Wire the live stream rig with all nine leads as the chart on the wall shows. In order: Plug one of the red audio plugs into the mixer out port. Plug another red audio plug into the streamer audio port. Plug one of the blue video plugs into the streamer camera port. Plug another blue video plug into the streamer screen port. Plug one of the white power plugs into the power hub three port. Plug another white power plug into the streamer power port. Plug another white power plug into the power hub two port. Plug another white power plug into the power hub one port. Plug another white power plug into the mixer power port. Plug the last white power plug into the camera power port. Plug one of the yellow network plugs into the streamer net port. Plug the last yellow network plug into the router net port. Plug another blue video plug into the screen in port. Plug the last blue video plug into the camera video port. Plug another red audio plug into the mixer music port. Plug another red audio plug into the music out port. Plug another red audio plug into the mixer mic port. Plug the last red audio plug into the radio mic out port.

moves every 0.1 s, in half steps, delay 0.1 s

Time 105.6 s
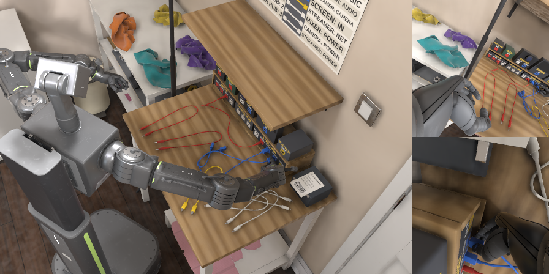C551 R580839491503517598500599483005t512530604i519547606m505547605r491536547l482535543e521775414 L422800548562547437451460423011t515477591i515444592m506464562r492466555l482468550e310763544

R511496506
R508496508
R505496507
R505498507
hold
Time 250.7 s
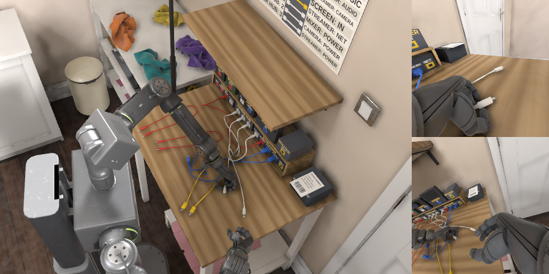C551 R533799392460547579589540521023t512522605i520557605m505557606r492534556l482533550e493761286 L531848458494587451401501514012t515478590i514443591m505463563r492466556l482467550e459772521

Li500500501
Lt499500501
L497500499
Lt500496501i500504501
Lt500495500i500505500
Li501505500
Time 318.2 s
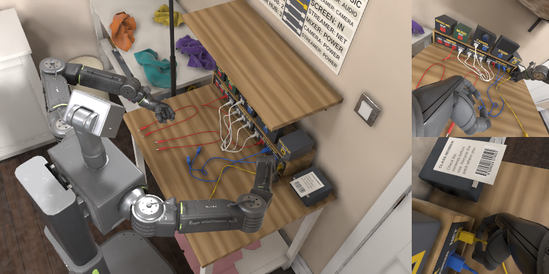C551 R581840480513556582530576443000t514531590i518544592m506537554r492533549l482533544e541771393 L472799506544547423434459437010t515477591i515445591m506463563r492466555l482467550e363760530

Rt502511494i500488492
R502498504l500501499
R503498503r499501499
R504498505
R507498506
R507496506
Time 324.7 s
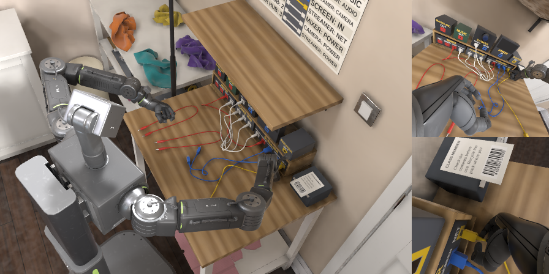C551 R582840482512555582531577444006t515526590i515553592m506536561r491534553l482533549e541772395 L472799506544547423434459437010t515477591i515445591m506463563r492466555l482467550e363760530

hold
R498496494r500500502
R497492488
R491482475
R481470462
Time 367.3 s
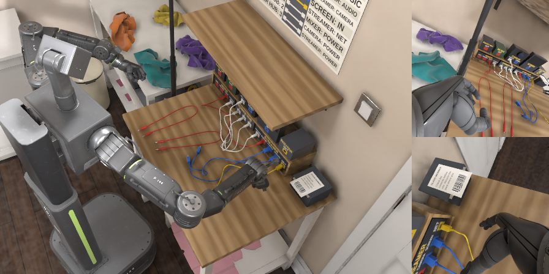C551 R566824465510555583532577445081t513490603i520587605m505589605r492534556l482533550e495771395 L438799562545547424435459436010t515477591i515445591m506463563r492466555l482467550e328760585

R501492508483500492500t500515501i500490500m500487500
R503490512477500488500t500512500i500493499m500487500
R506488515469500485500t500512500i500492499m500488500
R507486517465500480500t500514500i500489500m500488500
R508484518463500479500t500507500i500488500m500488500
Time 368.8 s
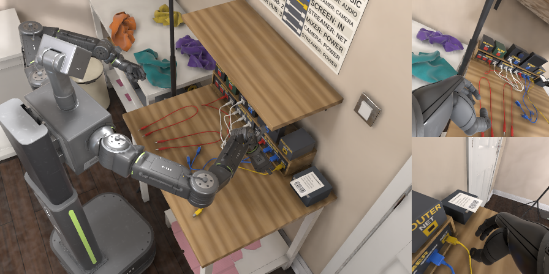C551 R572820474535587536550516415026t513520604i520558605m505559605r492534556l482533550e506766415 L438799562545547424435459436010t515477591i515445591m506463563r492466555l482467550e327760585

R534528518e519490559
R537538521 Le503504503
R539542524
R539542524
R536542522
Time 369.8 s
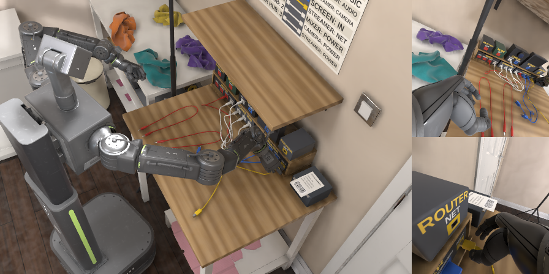C551 R584832480539587529549507413027t513519604i520559605m505559605r492534556l482533550e510768433 L438799562545547424435459436010t515477591i515445591m506463563r492466555l482467550e327760585

hold
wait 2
R500502500
R503508503
R506516504
R509522507
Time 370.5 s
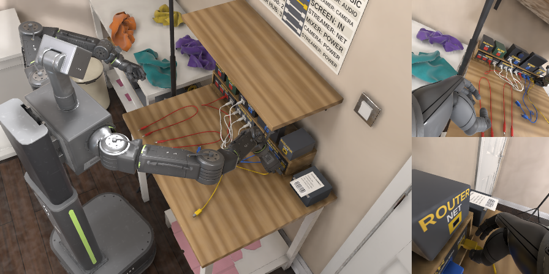C551 R585833481539587530550507413027t513519604i520559605m505559605r492534556l482533550e510769434 L438799562545547424435459436010t515477591i515445591m506463563r492466555l482467550e327760585

R511522504499498498500
R509518505
hold
R502506499500500500500
hold
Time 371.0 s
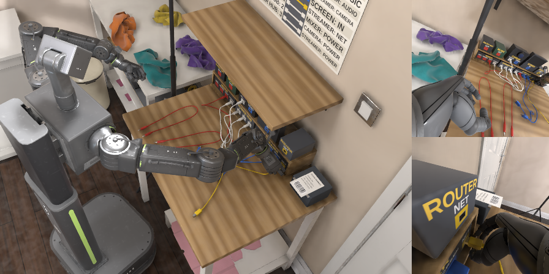C551 R587837482539587530550507414027t513519604i520559605m505559605r492534556l482533550e510771437 L438799562545547424435459436010t515477591i515445591m506463563r492466555l482467550e327760585

hold
hold
hold
Rt500505500i500496500m500495500
hold
Ri500496500m500495500
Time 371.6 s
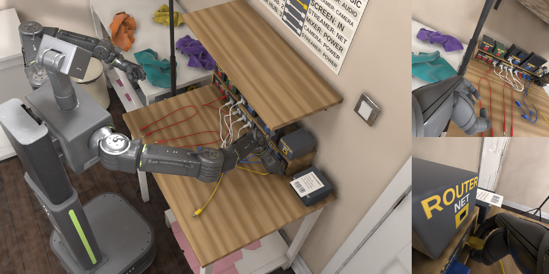C551 R587837482539587530550507414021t513523604i520556605m505556605r492534556l482533550e510771437 L438799562545547424435459436010t515477591i515445591m506463563r492466555l482467550e327760585

Rt500504500i500496500m500495500
Ri500496500m500495500
Rt500503500i500496500m500495500
Rt500499500i500496500m500501500
Ri500496500
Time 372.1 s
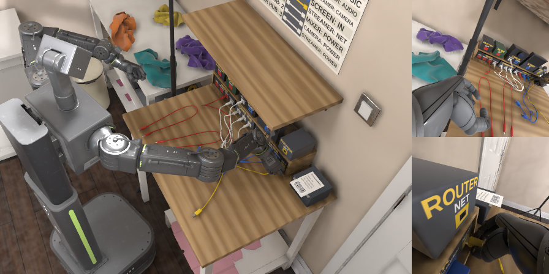C551 R587837482539587529550507414014t513525605i520551605m505551606r492534556l482533550e510771437 L438799562545547424435459436010t515477591i515445591m506463563r492466555l482467550e327760585

Rm500501499
Rt500506499i500498499m500496499
Rt501512497i499497498m500493498r500500498l500500498
Rt501515496i499495498m500492498l501500498
Ri499494498r500500497
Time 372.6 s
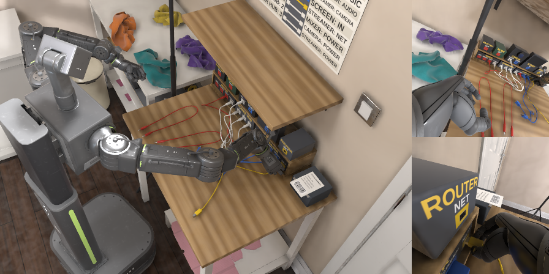C551 R587837482539587530550507414011t513526604i520549605m506550605r492534554l482533549e510771437 L438799562545547424435459436010t515477591i515445591m506463563r492466555l482467550e327760585

Rm499493497l501501498
Rr500500498l501500498
Rr500500498l500500498
hold
Rr500500498l500500498
hold
R497498499499502498500t502522491i498490496m499489495r500501498l500501498
R496498502500504496500t504533483i497484493m499484491
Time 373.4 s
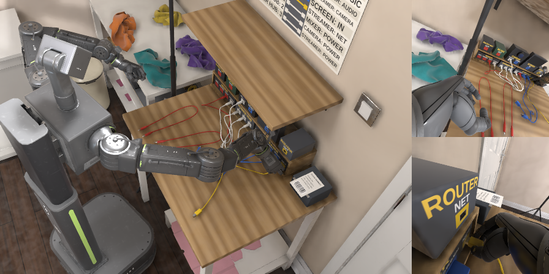C551 R587837482539587529550507414010t513526604i520549605m505550605r492534550l482533545e510771437 L438799562545547424435459436010t515477591i515445591m506463563r492466555l482467550e327760585

R496498502500506496500t505535481i497483492m499483490r500501498
R494500502501508493500i497482492m499482490l500501499
Rr500501499
R499498503
R502498504r499501499
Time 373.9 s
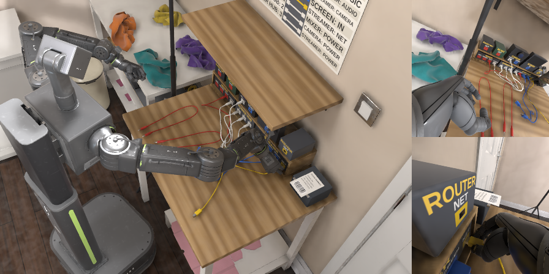C551 R586837482543586528547505412009t513528604i520549605m506550605r492535548l482535543e510771438 L438799562545547424435459436010t515477591i515445591m506463563r492466555l482467550e327760585

R504498505
R506498504
hold
hold
hold
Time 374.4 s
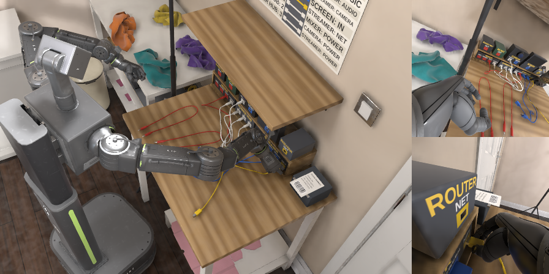C551 R587837482543586528546505412009t512528604i520549605m506550605r491536547l482535543e510772439 L438799562545547424435459436010t515477591i515445591m506463563r492466555l482467550e328760585

hold
R502500504503502497500t507534482m498481489
R502502506504506494500
hold
R504502505
R507500506
hold
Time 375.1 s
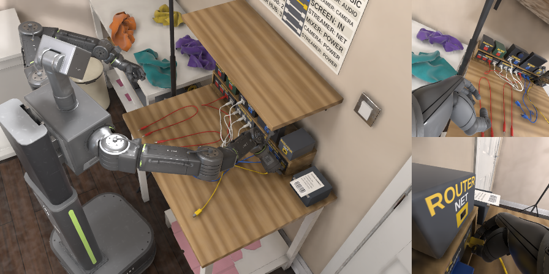C551 R587837482546584528544505410009t512528604i520549605m505550605r491536547l482535543e510772440 L438799562545547424435459436010t515477591i515445591m506463563r492466555l482467550e328760585

hold
hold
hold
R506502504t509537478i496481490m499479487
R506502504501498497500t509538477i496480490
R509502505
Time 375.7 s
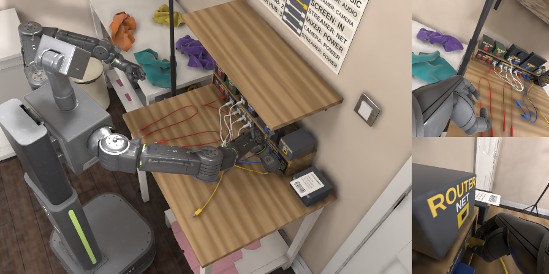C551 R587837482546584528544505410009t511528604i521548605m505550605r491536547l482535543e510772440 L438799562545547424435459436010t515477591i515445591m506463563r492466555l482467550e328760585

R509502507
R507500506
R507498506
hold
hold
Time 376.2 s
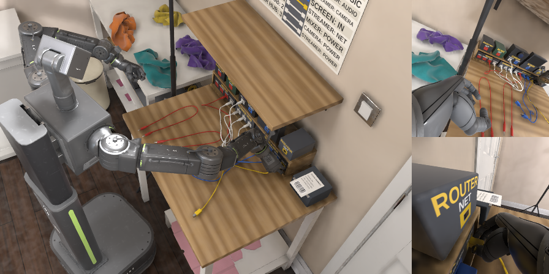C551 R588838483547584528545505411009t512528604i521548605m506549605r491536547l482535543e509773441 L437799562545547424435459436010t515477591i515445591m506463563r492466555l482467550e328760585

hold
R503500503t509536479i496483491m498480488
R498500501t508529486i496487494m499484492
R497500499t508523491i498490496m499487494
R495500498t507519493i500492497m500489495
R494500496t507516495i501493498m502490496
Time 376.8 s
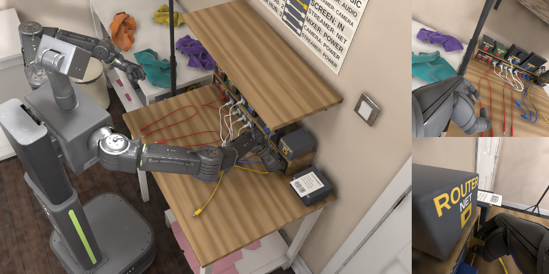C551 R588838483547584528545505411010t512527604i518549605m504550605r491536547l482535543e510773440 L438799563545547424435459436010t515477591i515445591m506463563r492466555l482467550e328760585

R494500496t505514496i500494498m500491496
Rt504513496
Rt503512496m500492496
Rt503511497
Rt502510497i499494498
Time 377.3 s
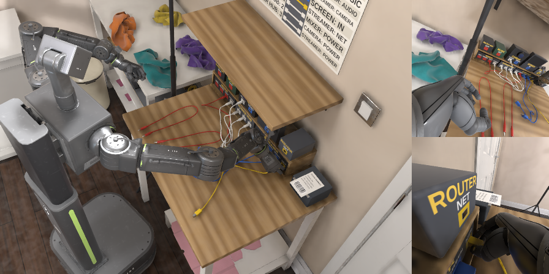C551 R588838483547584528545505411011t514526605i520549605m506550605r491536547l482535543e510772439 L438799563545547424435459436010t515477591i515445591m506463563r492466555l482467550e327760585

Ri499495498m500493497
Rt502510497
Rt501507498i499496499m500495498
Rt500503500i500499500m499498500
Rt500499500i500501500m499500500
Rt500499500i500501500m500501500
Rt500498500i500502500m500502500
Rt500498500i500503500m500503500
Rt500497500i500504500m500503500
Rt499499500m500504500r500499502l500499502
Ri500502500r500499503l500499503
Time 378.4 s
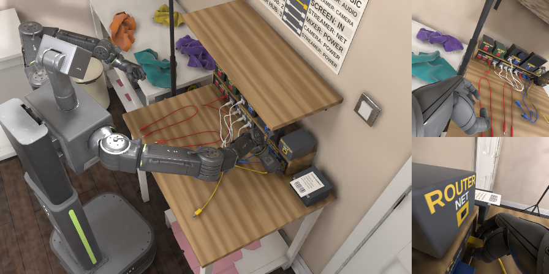C551 R587838483547584528545505411020t514522605i520554605m505554606r491536548l482535543e510772439 L438799562545547424435459436010t515477591i515445591m506463563r492466555l482467550e327760585

Rr501497504l501498503
R497496499i500501500r500499505l501499504
R494492496t499500500
R489484494r500501503l500500503
R477470486r500500502
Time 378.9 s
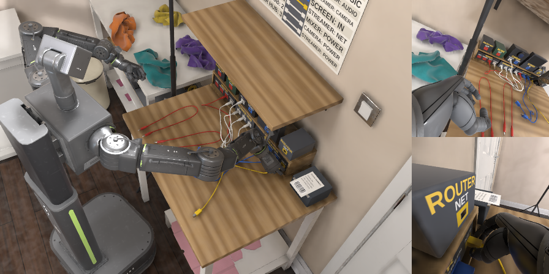C551 R587837482547584528545505411021t513522605i520556605m505556606r491534554l482533549e510772438 L438799563545547424435459436010t515477591i515445591m506463563r492466555l482467550e327760585

R462456477
R442442466
R427432458
R416428452e487450410
R416432452e484430422 Le503502503
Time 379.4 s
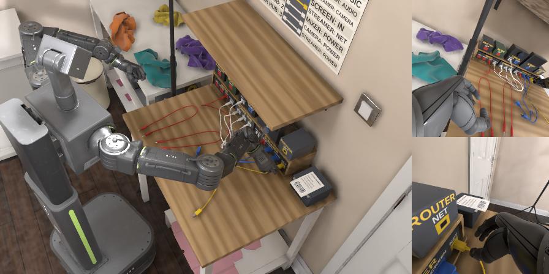C551 R576826476547583528545505411021t513522605i520556605m505556606r492534555l482533550e508766424 L438799562545547424435459436010t515477591i515445591m506463563r492466555l482467550e327760585

R427446458e484426444 Le503502503
R442462466e487434464
R462478477 Le503500503
hold
hold
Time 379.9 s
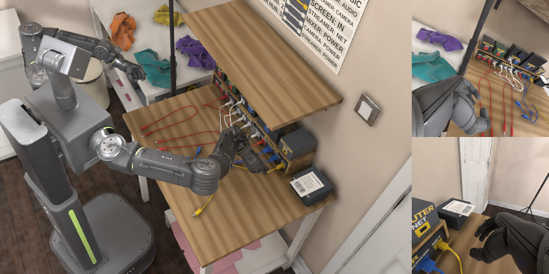C551 R566819470547583529545505411021t513522605i520556605m505556606r492534555l482533550e506755415 L438799562545547424435459436010t515477591i515445591m506463563r492466555l482467550e327761585

R497498497
hold
hold
hold
B498494500
B496483500
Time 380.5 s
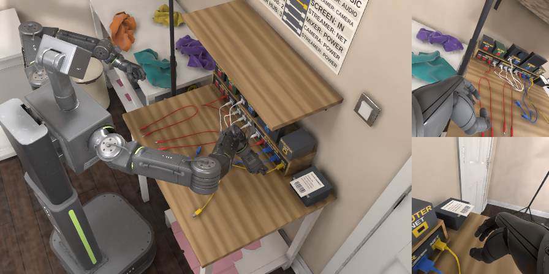C551 R566819470547584528545505411021t513522605i520556605m505556606r492534555l482533550e506754415 L438799562545546424435459436010t515477591i515445591m506463563r492466555l482467550e328760584

B493471499
B489460499
B487450499
B485443499
B484439499
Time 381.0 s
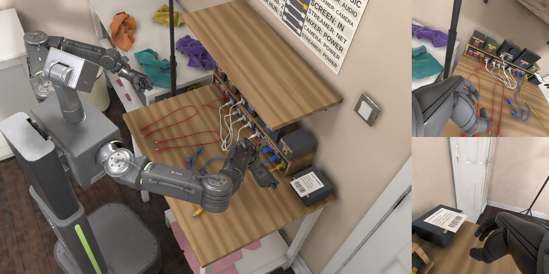C551 R578819449547584528545505411021t513522605i520556605m505556606r492534555l482533550e518754394 L450799542545547424435459436010t515477591i515445591m506463563r492466555l482467550e340760564

B483437499
B484437498
B484440498
B486446499
B488453499
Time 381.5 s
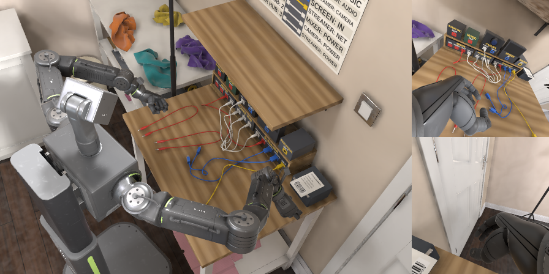C551 R595819419547584528544505410021t513522605i520556605m505556606r492534555l482533550e535754365 L468799512544547424434459437010t515477591i515445591m506463563r492466555l482467550e357760536

B490463499
B493475500
B497487500
hold
hold
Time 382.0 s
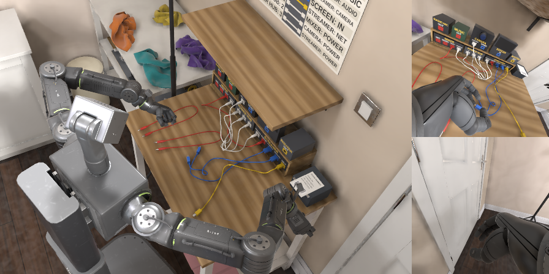C551 R601819408547584528544505410021t513522605i520556605m505556606r492534555l482533550e541754355 L474799502544547424434459437010t515477591i515445591m506463563r492466555l482467550e364760525

hold
hold
hold
hold
hold
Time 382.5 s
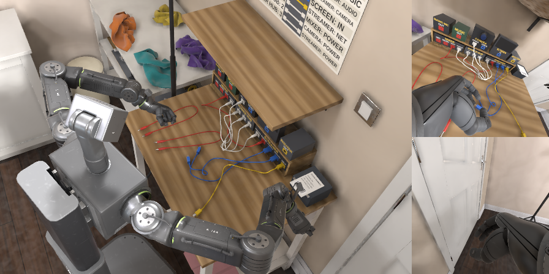C551 R601819408547584528544505410021t513522605i520556605m505556606r492534555l482533550e541754354 L474799502544547424434459437010t515477591i515445591m506463563r492466555l482467550e364760526

Rt500501500
R490502502498494505500t500498500i500503500m500503500
R483510505494488511500
R466520513488474523500
R452530521481462532500
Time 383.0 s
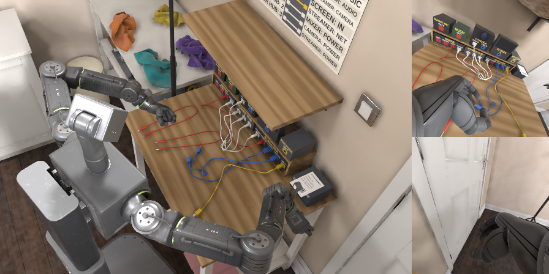C551 R599820410541587528549505413026t513521605i520559605m505559606r492534555l482533550e541754354 L474799502544547424434459437010t515477591i515445591m506463563r492466555l482467550e364760526

R438538527477450543500
R430542530475444548500
R424542531473438549500
R421540530476436550500e505494517
R419536529478434549500e505492515
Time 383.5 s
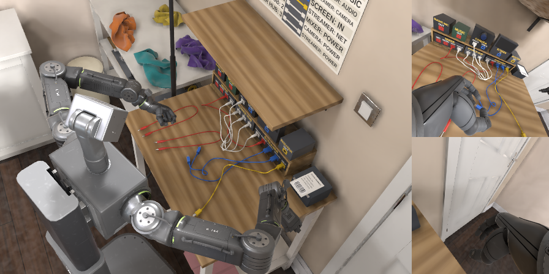C551 R585829415504598520575510435026t513520605i520559605m505559606r492534555l482533550e541754356 L474799502544547424434459437010t515477591i515445591m506463563r492466555l482467550e364760526

R418532527481432547500e505494515
R417528525485430546500e504496514
R417524525488430547500
R416520523491428545500
R416516521493428544500
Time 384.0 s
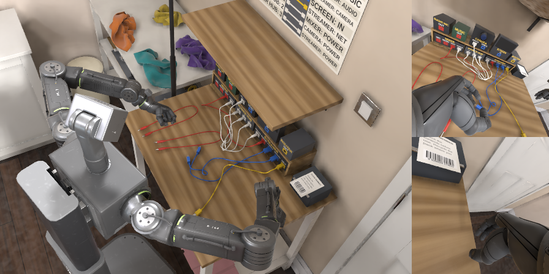C551 R567835420468595502591531472026t513520605i520559605m505559606r492534555l482533550e542753358 L474799502544547424434459437010t515477591i515445591m506463563r492466555l482467550e364760526

R417514519497428543500
R417510519500426541500
R418506518502426540500
R420504517506426539500
R421502515510426537500
